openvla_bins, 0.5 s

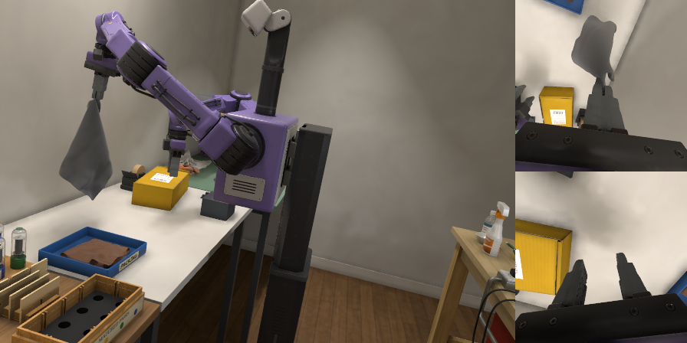R -309 0 1486, -17 96 22, 34 26 -90, 44. L -491 -235 1254, -31 90 29, -95 -32 0, 2. Base. Camera 554, 17 -96 -22

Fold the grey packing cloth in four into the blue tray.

128 128 128 128 128 128 118 128 128 128 128 128 128 7 128 128 128
